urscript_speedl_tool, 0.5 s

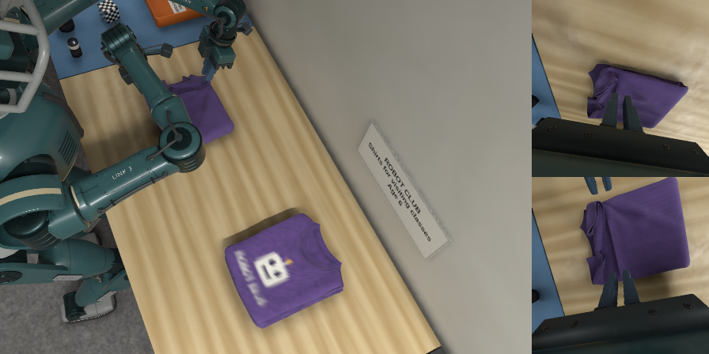R -192 1040 784, 25 96 12, 42 0 -91, 11. L -57 1039 845, -26 96 -11, 42 1 -91, 10. Base. Camera 1134, 8 88 46, 100 -10 0

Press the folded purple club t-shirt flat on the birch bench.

speedl(in_tool([-0.002, 0.033, 0.068, 0.08, 0.02, 0.02]), a=5) # right
rq_move(233) # right
speedl(in_tool([0.007, 0.033, 0.066, 0.09, -0.02, -0.03]), a=5) # left
rq_move(231) # left
set_base([0.000, 0.000, 0.000])
